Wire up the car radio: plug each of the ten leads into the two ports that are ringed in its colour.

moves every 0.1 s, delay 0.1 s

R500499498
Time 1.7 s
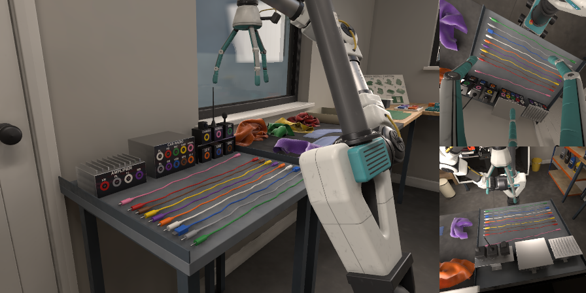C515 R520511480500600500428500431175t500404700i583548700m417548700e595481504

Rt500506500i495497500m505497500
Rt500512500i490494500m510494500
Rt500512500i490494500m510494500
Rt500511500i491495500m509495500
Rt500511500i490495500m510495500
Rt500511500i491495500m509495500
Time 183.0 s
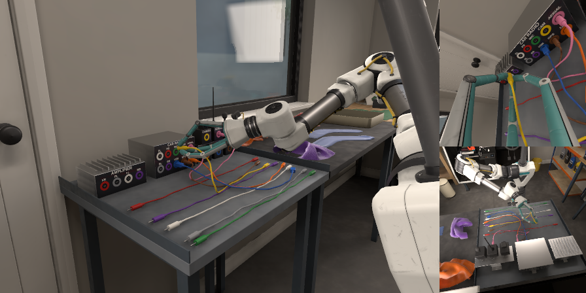C515 R474561466410536525534593491005t500481698i504502699m496501699e620505476

R514505542502524503500e493530516
R511509541502524503500e486532517
R507514538502524503500e476533516
R502519533502521502500e472534516
R497522526501514501500e477537514
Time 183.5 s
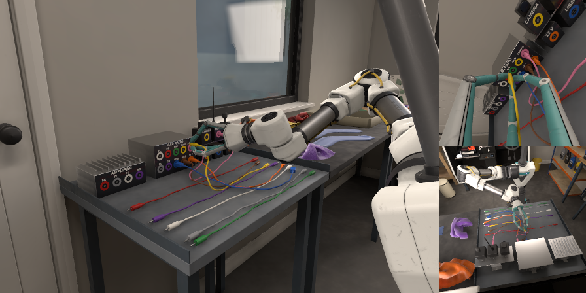C515 R480566488425531558525595481005t500481698i504502699m496501699e614519483

R494520518501507501500e485533511
R496512509
hold
hold
hold
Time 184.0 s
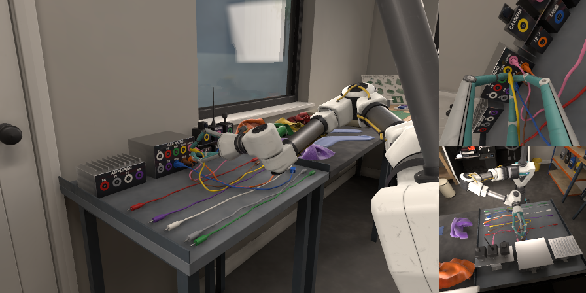C515 R479571493428530563523595480005t500481698i504502699m496501699e610527486

hold
hold
hold
R500497498
hold
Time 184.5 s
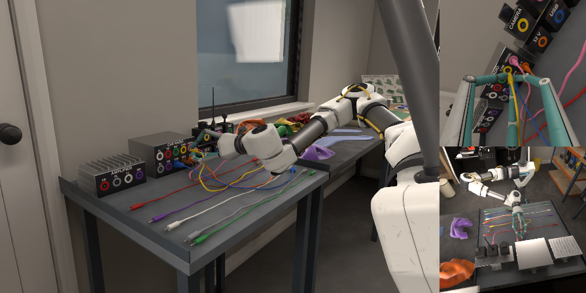C515 R479571493428530563523595480005t500481698i504502699m496501699e610527486

hold
hold
hold
R495502503501495501500e509515504
R492506507502491502500e517527507
R491506510502491502500e514527506
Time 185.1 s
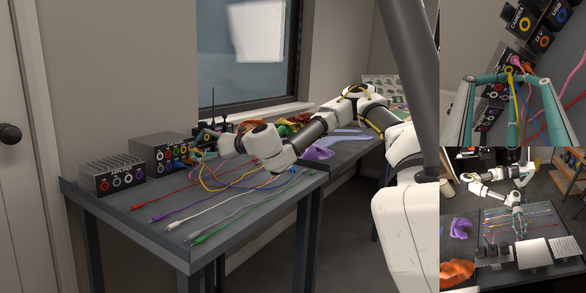C515 R478571494426529561523596482005t500481698i504502699m496501699e611528486

R492503508
R493499505
R494498503
R495498503
R495498503
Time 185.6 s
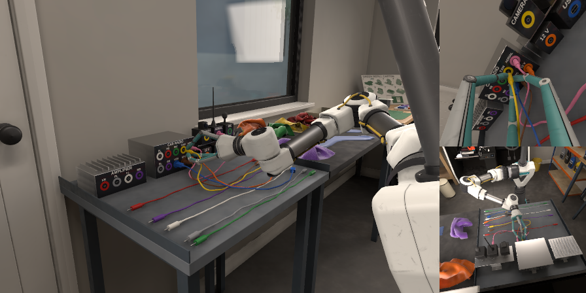C515 R474573497422528557523596484005t500482698i504503699m496501699e614534488

R496498503
R495498503
R495498505
R494499506
R495499506
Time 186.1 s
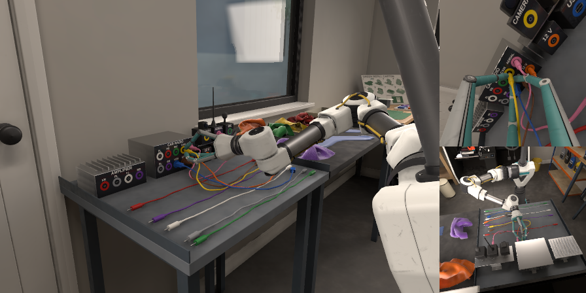C515 R473573498422527556522596484005t500483698i503504699m496502699e612534488

hold
hold
hold
R497500505t500513496i481487490m521488490
R497500507t500518493i474483485m528484485
R496499509t500519494i473482485m529484485
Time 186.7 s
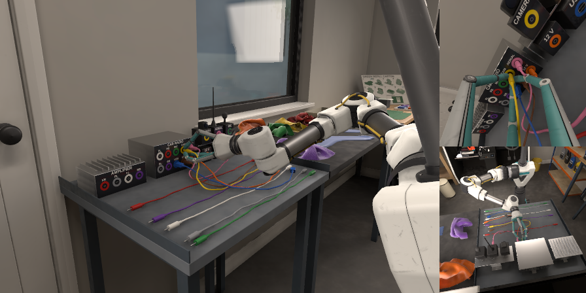C515 R472572499422527556522596484004t500484697i503504699m495502699e612534488

R495500509t500518494m529484484
R495500508i474481485
hold
hold
Rt500515495
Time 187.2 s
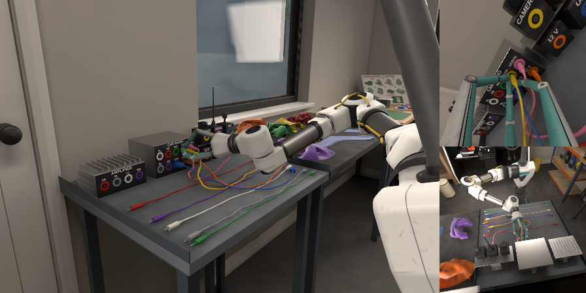C515 R470572500422527556522596485009t500488696i489505695m495492697e611534488

hold
R501502505t500497504i524507505m490512502
R500500501t500495504i530509505m488513502
R499497498500502499500i534509505
R499497499499506499500t500494502i525501502m495508501
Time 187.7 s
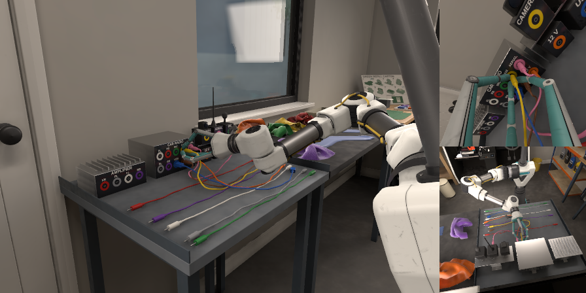C515 R470572500422527556522596485018t500488698i514512699m485504699e611534488

R502496500499510498500t500494502i517499501
R509497496499509499500t500493503i511498501
R515498490t500493503i505499501m501500500
R518501486i502499501e507498500
R517502486t500501499i499499500e507500500
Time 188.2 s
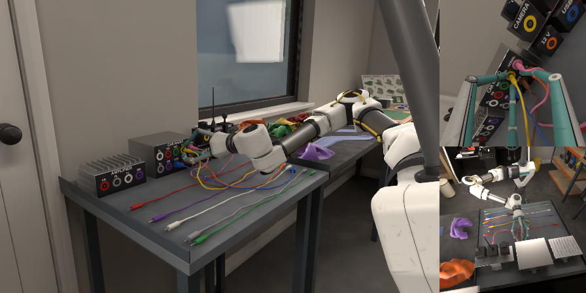C515 R474571498428528563522596482029t500480701i524508700m485508699e608532487

R512502490t500503498i498501500
Rt500502499i497501500
Rt500501500i495500500
Rt500502500i496501499m502499500
Rt500505500i494499499m504498500
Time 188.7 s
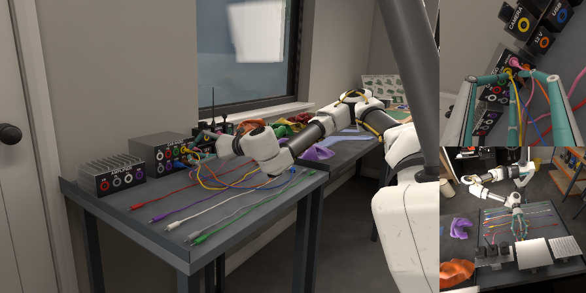C515 R477572495428529563522596482023t500483700i519509700m486508699e610531487

Rt500505500i494498500
Rt500505500m504498500
Rt500499500i496498500m503498500
Ri495497500m503498501
Ri495497500m503498501
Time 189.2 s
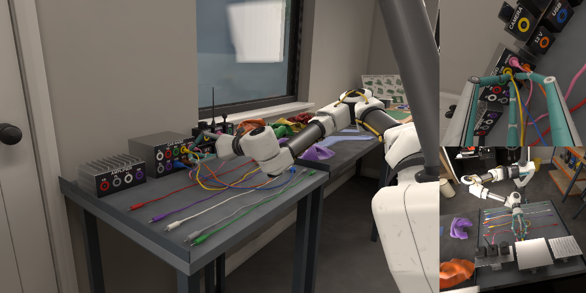C515 R477572495428529563522596482012t500486700i512506700m491505699e609531487

Ri495498500m504498500
Ri495497500m505497500
Ri495497500
Ri495497500m501500500
Rt500506498i494497497m507496496
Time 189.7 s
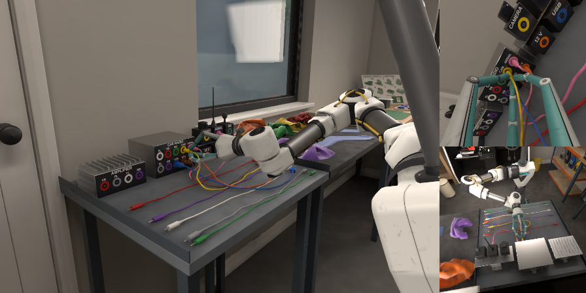C515 R477572495428529563522596482005t500485700i506503700m495503701e609531487

Rt500512496i488493494m514492493
Rt500514495i485491492m517490492
hold
R499498498
R498497497
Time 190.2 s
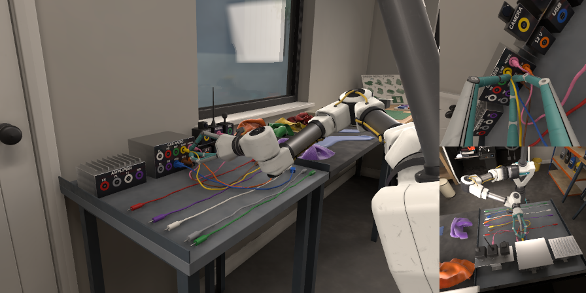C515 R477572495428528563522596482001t500488698i504502699m497503699e609531487

R497497499
R496498501
R495498504t500513496i484491492m517489492
R494499506t500514496i482490491m519488491
R493500507t500515495i480488490m521486489
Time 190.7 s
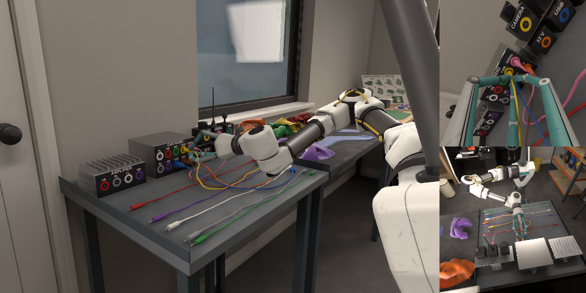C515 R476571495428528563522596482000t500490698i504503699m497504699e609531487

R492501508t500515494i479487489m522485488
R491501510t500515495
R491501510
R493500508
R493501507
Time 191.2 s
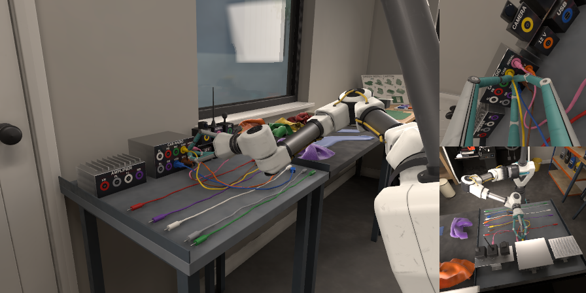C515 R475571497428528563522596482001t500493696i505504699m499507699e608531487

hold
hold
hold
R497500502
R500499499
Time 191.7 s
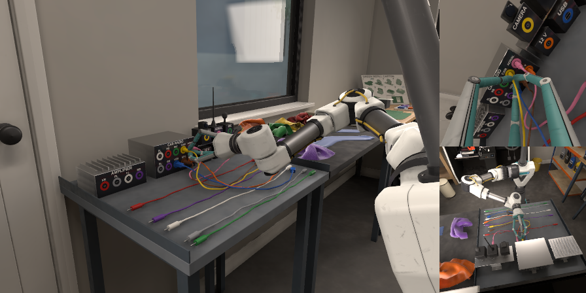C515 R475571497428528563521596482001t500494696i507502699m501508699e608532487

R501499497
R501499497
R500499496
Rm511485492
hold
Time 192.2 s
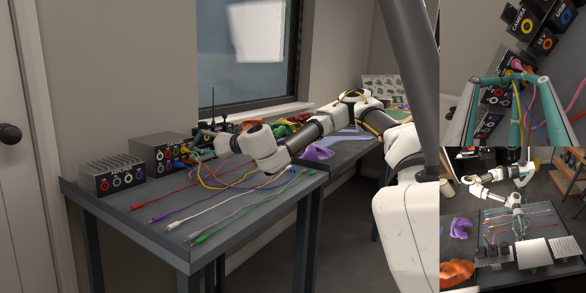C515 R475571497428528563522596482003t500493697i507495698m508505696e608531487

Rt500498501i492504499m496493501
Rt500500501i489503498m498491500
Ri490500497m500494499
Rt500499500i494503498m496496500
Rt500495501i502507500m487502501
Rt500492501i508510500m481505502
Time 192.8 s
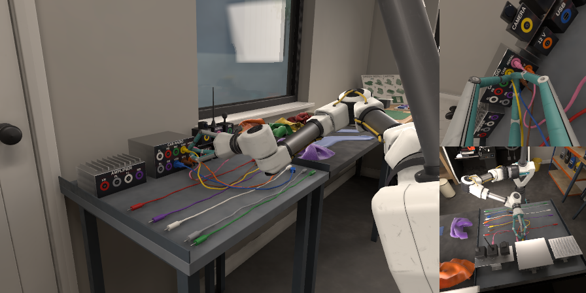C515 R476571496428529563522596482005t500491698i508496699m506506697e609531487

Rt500493502i507510501m481505502
R500498499i505507501m486501501
R501498499m495499500
R501494499m499498500
R501491498
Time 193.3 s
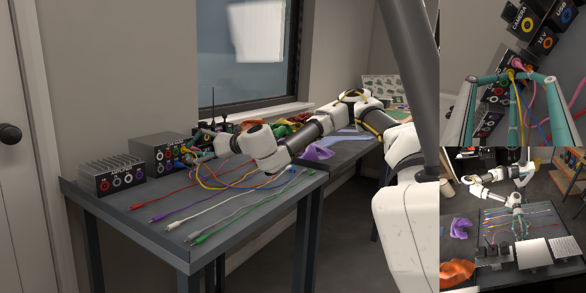C515 R475571496428529563522596482021t500483700i514508700m484509699e609531487

R501491498
hold
hold
hold
R501489498
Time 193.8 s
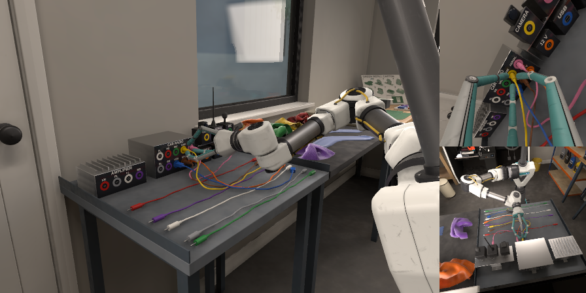C515 R476569496428529563522596482021t500483700i514508700m485508699e609530487

R503479496
R509471490e510485496
R516471484
R523479479
R525488477
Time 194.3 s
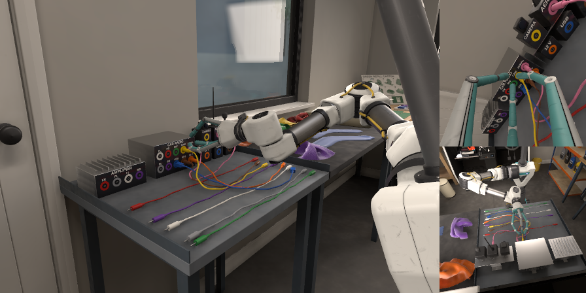C515 R480559492428528563522596482021t500483700i514508700m485508699e614525485

R518496482
R509499490
hold
hold
hold
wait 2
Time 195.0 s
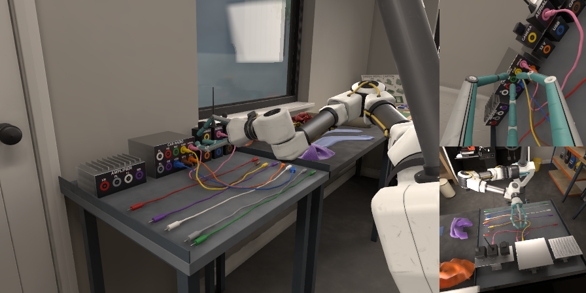C515 R485558488428529563522596482021t500483700i514508700m485508699e616525485

R500499499
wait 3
R499498498499500501500
R496497498497499502500
R493495498495498505500e504500500
R489492498493497507500e504499500
R487489497492496509500e505499500
R484487496490495511500e506501500
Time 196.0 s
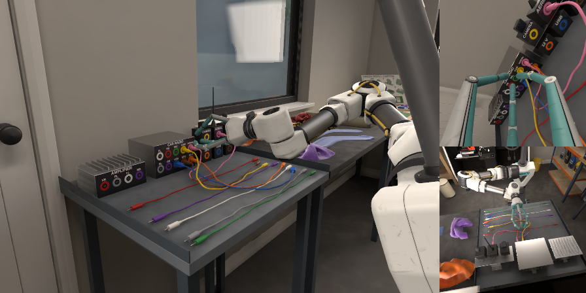C515 R483557488426528560518596477021t500483700i514508700m485508699e617525485

R482484495487494513500e507502501
R480481494485493515500e507502501
R479479493483492515500e508500501
R479477492481491516500e508502501
R480475491479489516500e510502500
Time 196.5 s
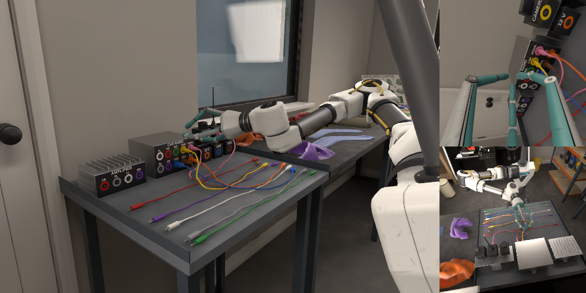C515 R474551485416524548502591459021t500483700i514508700m485508699e618524485

R481473490477488515500e511502501
R483471489475486514500e512501500
R486470487474485513500e511500499
R490472486472484511500e511501499
R495473486471483508500e510504499
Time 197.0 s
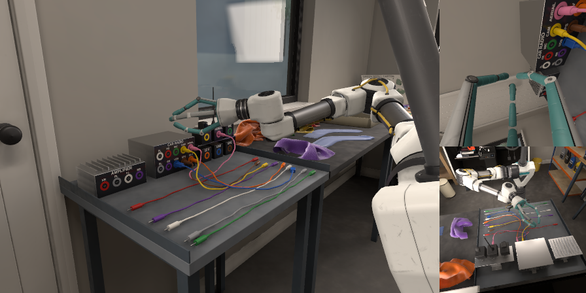C515 R465538479404516522495568427021t500483700i514508700m485508699e623523484

R499474481471481505500e511504500
R500481465474478500500e504502500
R501492446478475494500e497496500
R505505432481473488500e488497500
R511520433484474480500e487496501
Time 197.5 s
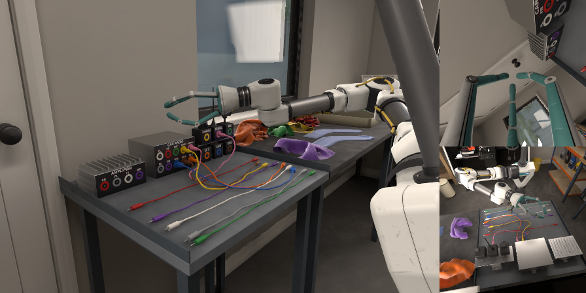C515 R464530466402515490515537408021t500483700i514508700m485508699e625521483

R519534442486477473500e485496500
R527544454488482467500e485497500
R534550467491488461500e485494499
R541554481494494457500e484495499
R543551492501497457500e483494499
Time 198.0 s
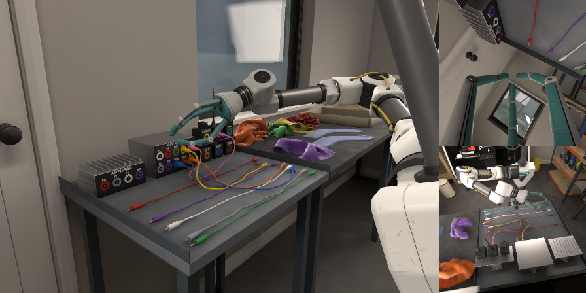C515 R475549440425548455552499414021t500483700i514508700m485508699e619517482

R542542501508498461500e478494498
R541533510515499463500e477491497
R540526521519503464500e475486494
R540519532522507465500e474484492
R540511540524512467500e474484491
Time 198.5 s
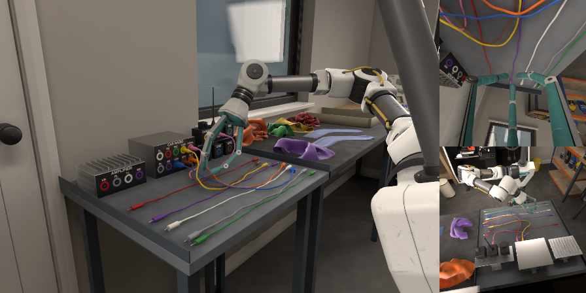C515 R496569444464587466545484412021t500483700i514508700m485508699e610512480

R539502544525515469500e476485491
R535494547526522472500e477483489
R531487549526530476500e479479486
R528482549526536481500e482477484
R527477546526538485500e485476483
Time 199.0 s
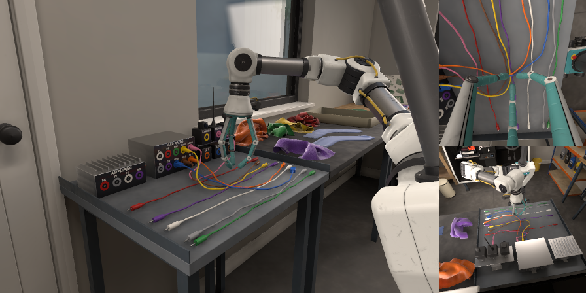C515 R513570465498600502517502401021t500483700i514508700m485508699e602506477

R526472541525536489500e487477483
R525470535524534491500e488479483
R523470530523530494500e490482485
R521471524521527495500e490486487
R518472519519523497500
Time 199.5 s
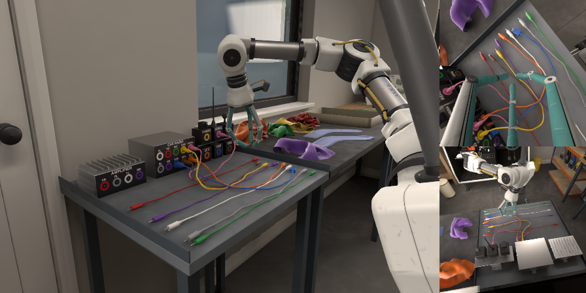C515 R526559486524592531469538413021t500483700i514508700m485508699e597496469

R516475514516519498500
R512479511513515499500
R510484507510511499500
R506489503507507499500
R503494501504504499500
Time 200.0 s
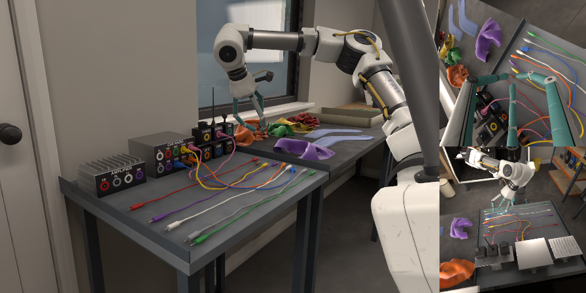C515 R533548494538582543448557437021t500483700i514508700m485508699e596490464

hold
hold
hold
R505513503
R509527508
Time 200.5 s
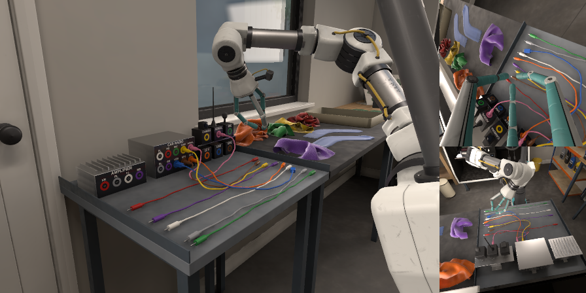C515 R534547494539581544446559440021t500483700i514508700m485508699e595490464

R514540514
R515545516
R516546516
R516546515
R514542514
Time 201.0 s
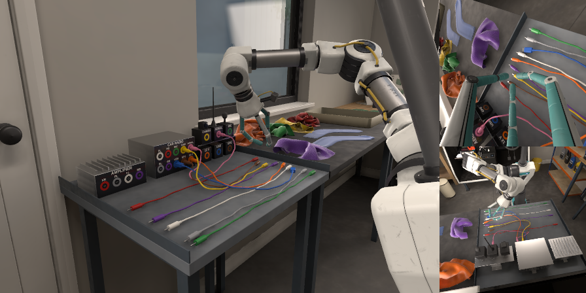C515 R540565501539581544447559440021t500483700i514508700m485508699e600497470

R512536511
R508522507
R504510502
hold
hold
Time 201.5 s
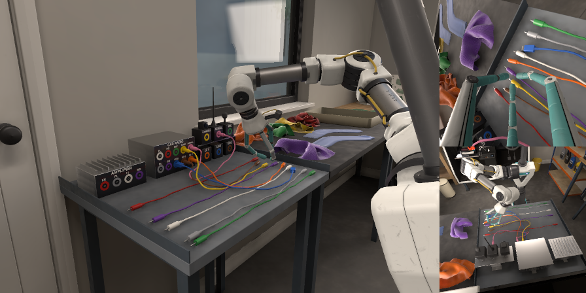C515 R544577505539581544447559439021t500483700i514508700m485508699e604503475

hold
R507501508
R515504516500501500500
R519509520
R516513517500502501500e514518511
R510515510e508519511
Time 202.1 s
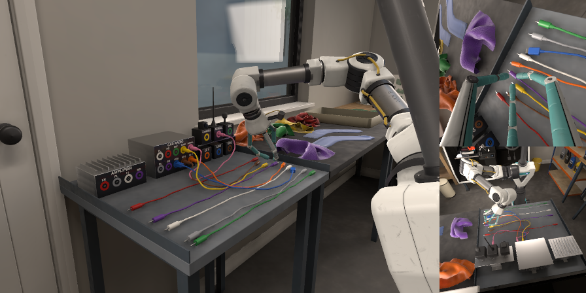C515 R548580510540581543446559440021t500483700i514508700m485508699e609507477

R505515504
R501513500
R500510498
R499507498
R500505498
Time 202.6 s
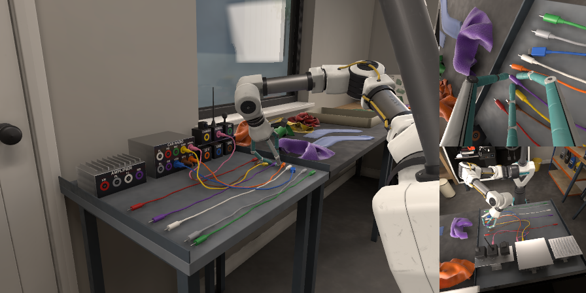C515 R550585512540581543445558441020t500483700i514508700m485506699e610510479

Ri501502500m500504501
R500504499m500506502
Ri501504501m500508502
Rt500506499i497502501m504503501
Rt500506500m505502501
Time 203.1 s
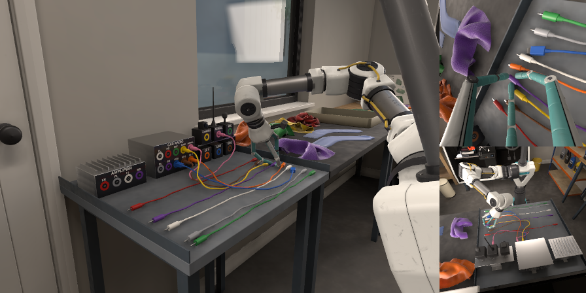C515 R550586512539581543445558441017t500483700i514505698m486504699e609511480

Rt500505500i497502502m505501501
Rt500499500i497501501m500503501
Rt500504499i498502500m504501499
Ri498502499
Rt500505499
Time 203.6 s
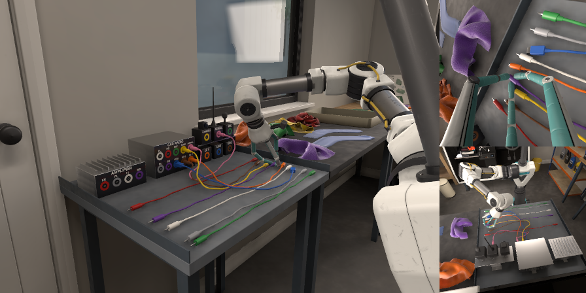C515 R550586512539581543445559441012t500485700i511503699m489503699e609511480

hold
hold
R503481501499500500500
R506463504498499501500
R517456516498498502500
